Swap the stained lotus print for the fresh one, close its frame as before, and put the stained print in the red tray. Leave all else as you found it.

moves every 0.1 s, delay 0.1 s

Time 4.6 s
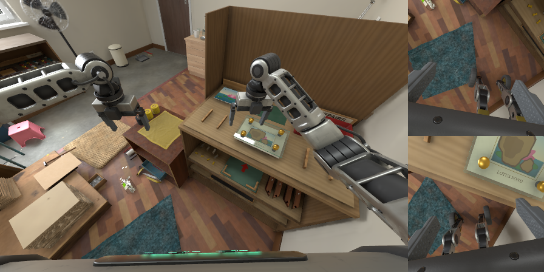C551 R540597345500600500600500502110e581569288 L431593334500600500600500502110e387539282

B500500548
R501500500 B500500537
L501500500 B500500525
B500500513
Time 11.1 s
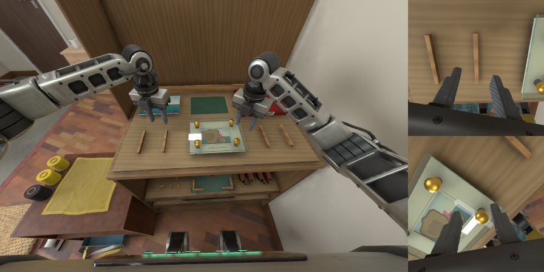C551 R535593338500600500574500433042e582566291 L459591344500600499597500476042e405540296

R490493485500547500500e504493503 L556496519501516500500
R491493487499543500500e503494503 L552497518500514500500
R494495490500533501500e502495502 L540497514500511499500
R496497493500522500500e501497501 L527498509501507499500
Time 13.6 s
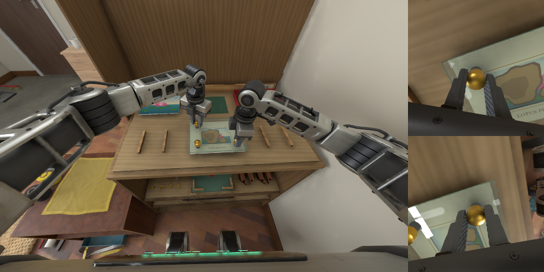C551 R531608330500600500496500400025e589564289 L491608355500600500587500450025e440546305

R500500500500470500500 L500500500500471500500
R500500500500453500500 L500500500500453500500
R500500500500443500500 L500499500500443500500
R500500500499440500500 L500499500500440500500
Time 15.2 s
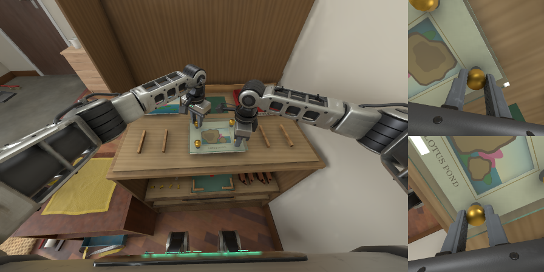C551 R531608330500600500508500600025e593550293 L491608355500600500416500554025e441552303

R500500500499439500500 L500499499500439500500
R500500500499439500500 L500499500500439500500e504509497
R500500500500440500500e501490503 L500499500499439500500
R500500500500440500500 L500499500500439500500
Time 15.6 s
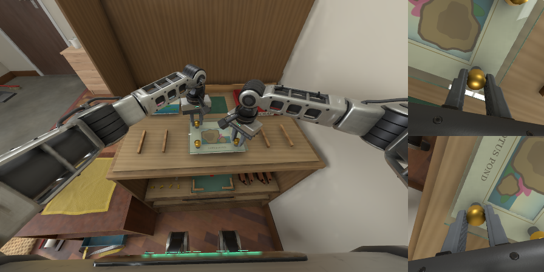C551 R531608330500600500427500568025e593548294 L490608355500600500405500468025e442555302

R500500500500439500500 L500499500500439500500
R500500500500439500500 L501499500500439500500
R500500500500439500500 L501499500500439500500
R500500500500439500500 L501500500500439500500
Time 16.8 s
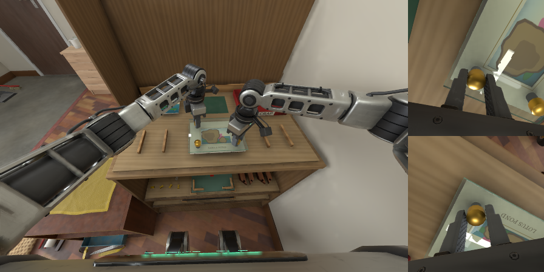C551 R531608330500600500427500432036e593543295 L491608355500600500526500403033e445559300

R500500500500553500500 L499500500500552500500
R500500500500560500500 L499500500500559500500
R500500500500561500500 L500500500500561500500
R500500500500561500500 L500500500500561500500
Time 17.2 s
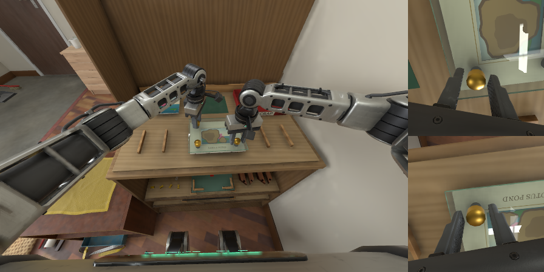C551 R531608330500600500400500495036e593545295 L491608355500600500458500409036e443556301

R500500500500561500500e499504499 L500500500500561500500e499496502
R500500500500560500500 L500500500500561500500
R500500500500560500500 L500501500500561500500
R500500500500561500500 L499500500500561500500
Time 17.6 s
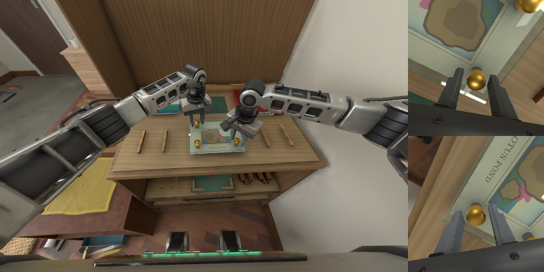C551 R531608330500600500433500574036e593547294 L491608355500600500403500476036e442554302

R500500500500561500500 L500500500500561500500
R500500500500561500500e499505499 L500500500500561500500
R500501500499561500500 L500500500500560500500
R500500500500561500500 L500499500500560500500
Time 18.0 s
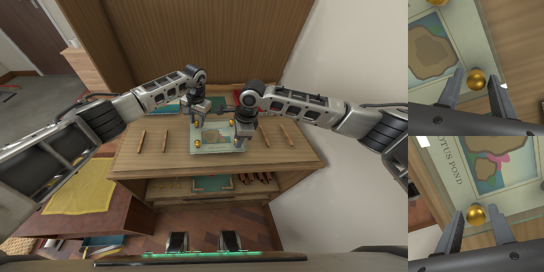C551 R531608330500600500516500599036e593550293 L490608355500600500421500561036e441551303

R500500500500561500500 L500500500500561500500
R499500500500561500500 L500500500500561500500
R500500500500561500500 L500500500499561500500
R500500500500561500500e498506498 L500500500499561500500
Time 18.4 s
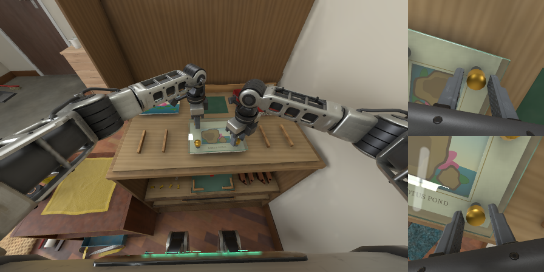C551 R531608331500600500587500549036e592554292 L491608355500600500498500600036e440549304

R500500499500560500500 L500500500500561499500e500500501
R500500500500560500500 L500500500500561499500
R500500500500561500500 L500500500500561500500
R500500500500561500500 L500499501500561500500
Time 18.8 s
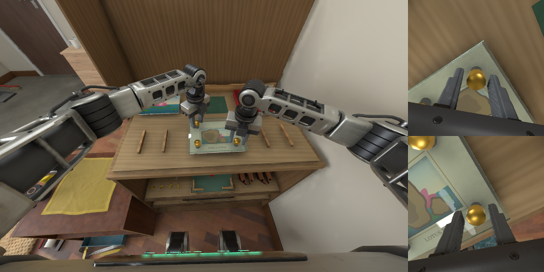C551 R531608330500600500593500463036e591557291 L491608355500600500577500564036e440548304

R500500500500561500500e496509497 L500500500500561500500
R500500500500561500500 L500500500500560500500
R500500500500557500500 L500500500500556500500
R500501500500536500500 L500500500500536500500
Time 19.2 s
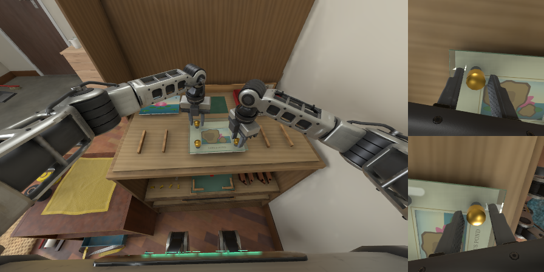C551 R531608331500600500528500404036e590562289 L491608355500600500598500480036e440546305

L500500500500514500500
R500500500500502500500
hold
hold
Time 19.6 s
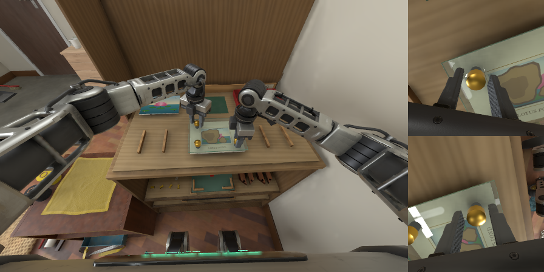C551 R531608331500600500496500400036e589564289 L491608355500600500586500450036e440545305

R500500500500490500482 L500500500500490500482
R500500500500478500500 L500500500500478500500
R500500500500462500500e504490504 L500500499500462500500
R500500500500448500500 L500500500500448500500
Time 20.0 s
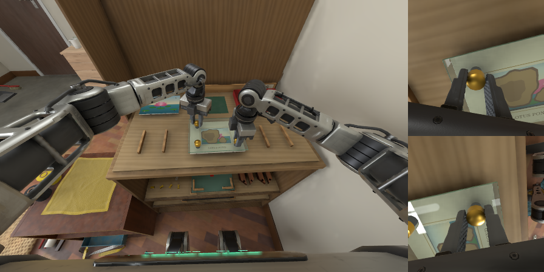C551 R531608330500600500511500401025e589563289 L491608355500600500593500464025e440545305

R500500500500441500500 L500500500500441500500
R500500500500439500500 L500500500500439500500
R500500500500439500504 L500500500500439500504e501507498
R500500500500439500500 L500500500500439500500
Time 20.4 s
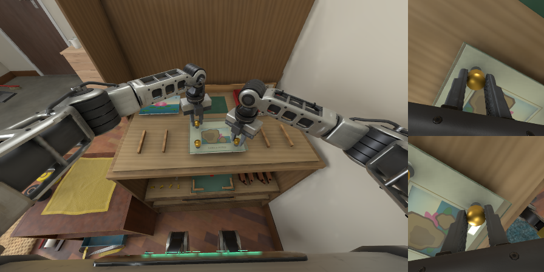C551 R531608330500600500580500440025e591559291 L490608355500600500590500543025e440546304

R500500500500439500500 L500500500500439500500
R500500500500439500500e503489504 L501500500500439500500
R500500500500439500500 L501500500500439500500
R500500500500439500500 L501500500500439500500
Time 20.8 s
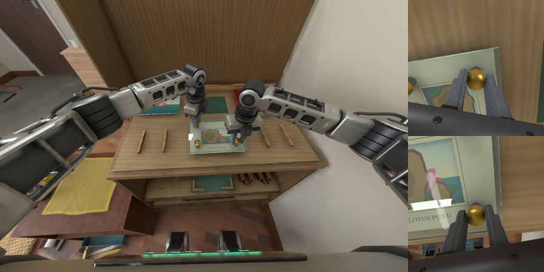C551 R531608331500600500597500526025e592555292 L490608355500600500523500597025e440549304

R500500500500439500500 L501500500500439500500
R500500500500439500500 L501500500500439500500
R500500500500439500500 L501500500500439500500
R500500500499439500500e501490503 L501500500500439500500
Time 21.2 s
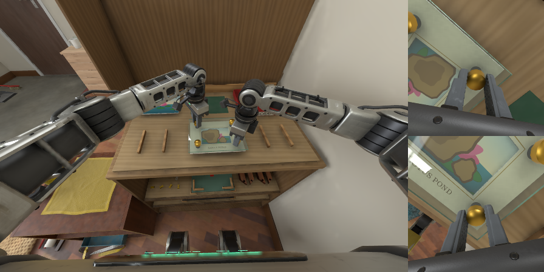C551 R531607330500600500540500591025e593551293 L490607355500600500438500579025e441550303

R500500500499439500500 L500500500500439500500
R500500500500439500500 L500500500500439500500e503508497
R500500500500439500500 L500500500500440500500
R500500500500439500500 L500500500500439500500
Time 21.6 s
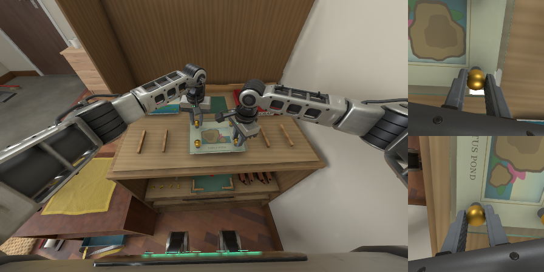C551 R531608330500600500454500589025e593548294 L490608355500600500400500501025e441553302

R500500500500439500500 L500500500500439500500
R500500500500439500500 L500500500500439500500
R500500500500439500500e500493502 L500500500500439500500
R500500500500439500500 L500500500500439500500
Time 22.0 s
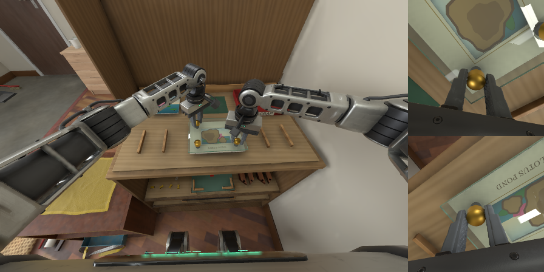C551 R531608330500600500402500519025e593546295 L491608355500600500437500423025e443556301

R500500500500439500500 L500500500500439500500
R500500500500443500500 L500500500500443500500
R500500500500464500500 L500500500500464500500e505506497
L500500500500487500500
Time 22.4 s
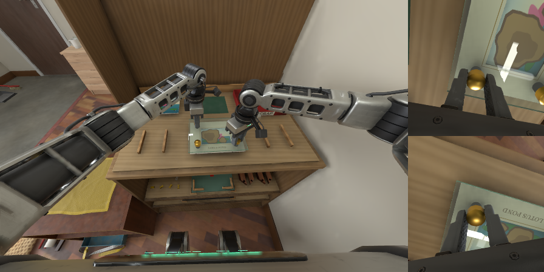C551 R531608330500600500422500437025e593543295 L491608355500600500519500402025e444558300

R500500500500498500500 L500500500500498500500
hold
hold
R500500500500510500511 L500500500500509500511
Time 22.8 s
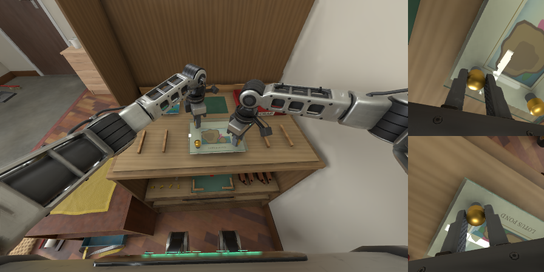C551 R531608330500600500430500428025e593543295 L491608355500600500531500405025e445559300

R500500500500522500500 L500500500500521500500
R500500500500538500500e499500501 L500500500500539500500
R500499500500552500500 L500500500500553500500
R500499500500559500500 L500500500500559500500
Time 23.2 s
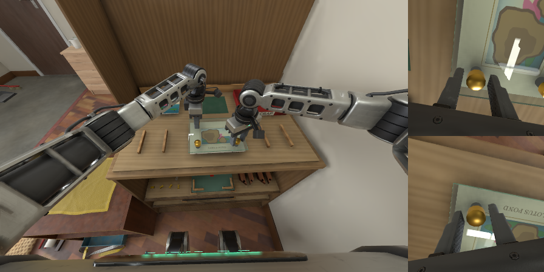C551 R531607330500600500407500462036e593543295 L491608355500600500489500401036e444558300

R500500500500561500500 L500500500500560500500
R500501500500561500500 L500500500500561500500
R500500500500561500500 L500500500500561500500
R500500500500561500500e499504499 L500500500500561500500
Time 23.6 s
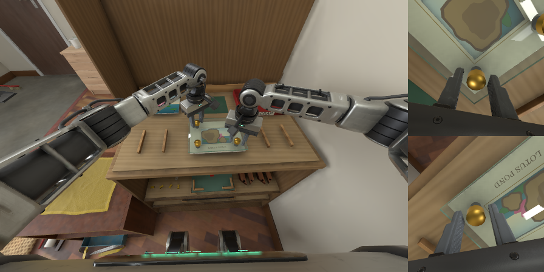C551 R531607330500600500412500548036e593546294 L491607355500600500416500446036e442555302

R500500500500561500500 L500500500500561500500
R500500500500561500500 L499500500500561500500
R500500500500561500500 L499500500499561500500
R500500500500560500500 L500500500499561500500e500497501
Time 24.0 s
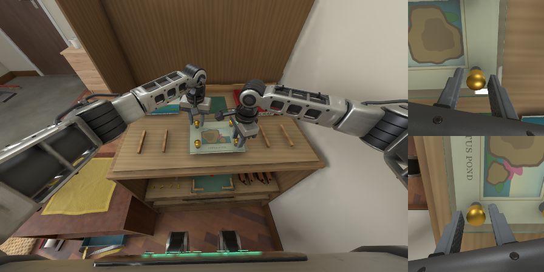C551 R531608330500600500483500599036e593549294 L490608355500600500405500532036e441552303

R500500500500560500500e499505499 L501500500500560499500
R500500500500561500500 L501500500500561499500
R499500500500561500500 L500499500500561500500
R500501500500561500500 L500500500500561500500
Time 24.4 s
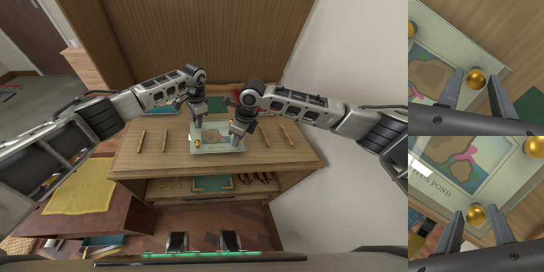C551 R531607330500600500566500575036e593551293 L491608355500600500465500594036e441550303

R500500500500561500500 L500500500500561500500
R500500500500561500500e498506498 L499500500500561500500
R500500500500561500500 L500500500500560500500
R500500500500561500500 L500500500500560500500
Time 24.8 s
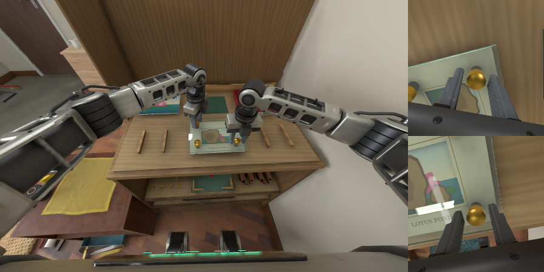C551 R531608330500600500600500495036e592555292 L490608355500600500552500586036e440548304

R500500500500561500500 L500500500500561500500
R500500500500561500500 L500500500500561500500
R500500500500560500500e498509497 L500500500499561500500
R500500500500560500500 L500500501499561500500
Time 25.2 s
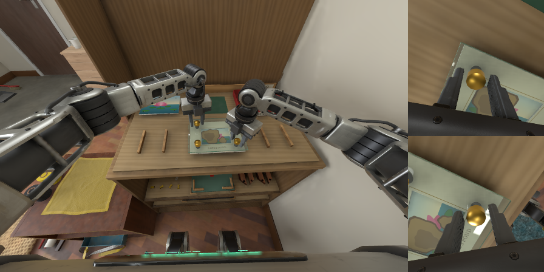C551 R531608331500600500558500419036e590560290 L491608355500600500599500513036e440546305

R500500500500557500500 L500500500500557500500
R500500500500536500500 L500500500500536500500
R500500500500513500500 L500500500500513500500
L500500500500502500500
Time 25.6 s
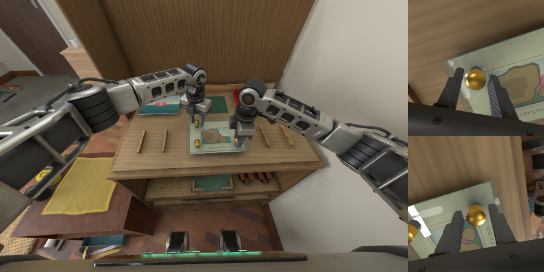C551 R531607331500600500497500400036e589563289 L491608355500600500587500450036e440544305

hold
R500500499500498500482 L500500500500498500482
R500500499500491500500 L500500500500490500500
R500500500500480500500 L500500500500479500500
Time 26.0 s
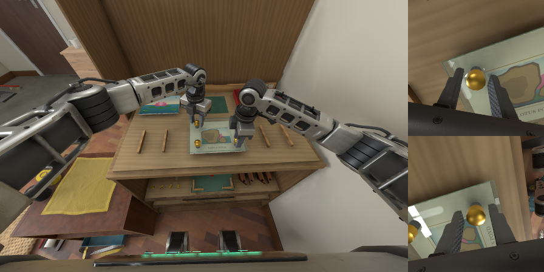C551 R531607330500600500499500400036e589563289 L491607355500600500588500452025e440544305

R500500501500462500500e503490504 L500500500500463500500e500506499
R500500500500448500500 L500500500500448500500
R500500500500441500500 L500500500500441500500
R500500500500439500500 L500500500500439500504
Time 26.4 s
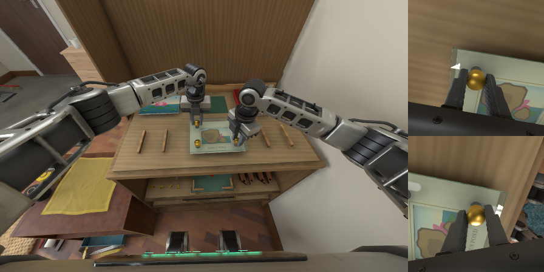C551 R531607330500600500556500417025e590560290 L491607355500600500599500511025e440546305

R500500500500439500500 L500500500500439500500
R500500500500439500500e503488504 L500500500500439500500
R500500500500439500500 L501500500500439500500
R500500500500439500500 L501500500500439500500
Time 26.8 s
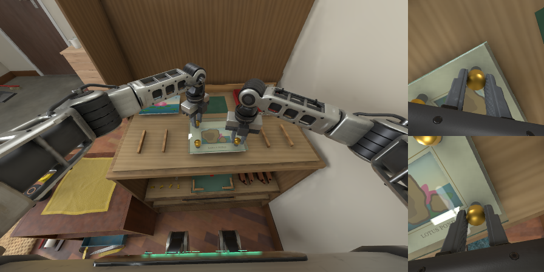C551 R531607330500600500600500492025e591556292 L490607355500600500554500584025e440547304

R500500500500439500500 L501500500500439500500
R500500500500439500500 L501500500500439500500
R500500500500439500500 L501500500500439500500e502508497
R499500500500439500500 L501500500500439500500
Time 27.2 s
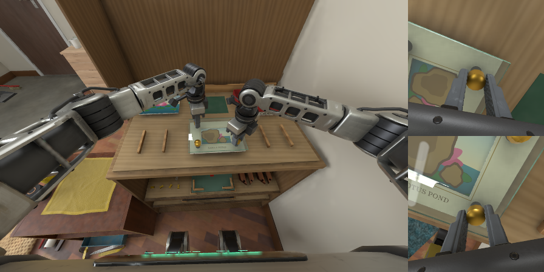C551 R531607330500600500568500573025e592553292 L490607355500600500468500595025e440549304

R499500500499439500500 L501500500500439500500
R499500500499439500500e501490503 L501500500500439500500
R499500500499439500504 L501500500500439500500
R499500500500439501500 L500500500500439500500
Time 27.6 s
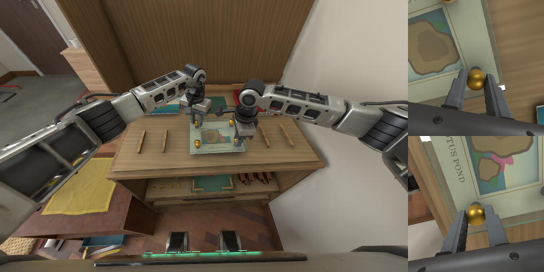C551 R531608331501600500486500599025e593549294 L490608355500600500406500534025e441552303

R499500500500439501500 L500500500500439500500
R500500500500439500500 L500500500500439500500
R500500500500439500500 L500500500500439500500
R500500500500439500500e500491503 L500500500500440500500e505508498
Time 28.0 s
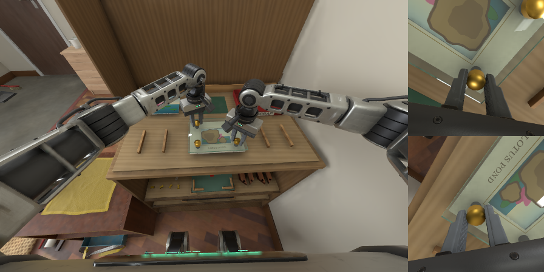C551 R531607331500600500414500550025e593547294 L491608355500600500415500447025e442554302

R500500500500439500500 L500500500500439500500
R500500500500439500500 L500500500500439500500
R500500500500439500500 L500500500500439500500
R500500500500444500500 L500500500500443500500
